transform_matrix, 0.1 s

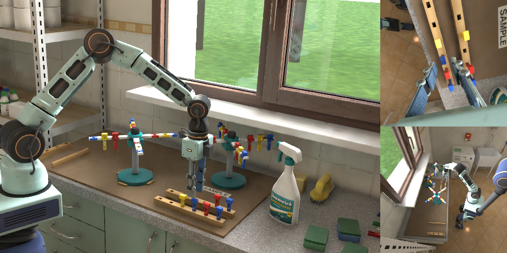R 504 -230 1016, 1 1 -100, 95 33 1, 36. Base. Camera -347 -1251 1695, 59 74 -33, 79 -61 4
matrix: -0.326 0.945 0.007 0.504 0.946 0.326 0.007 -0.230 0.004 0.009 -1.000 1.016; gripper: 0.036
base: 0.000 0.000 0.000

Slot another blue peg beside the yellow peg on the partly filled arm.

matrix: -0.322 0.947 0.007 0.503 0.947 0.322 0.006 -0.230 0.004 0.009 -1.000 1.011
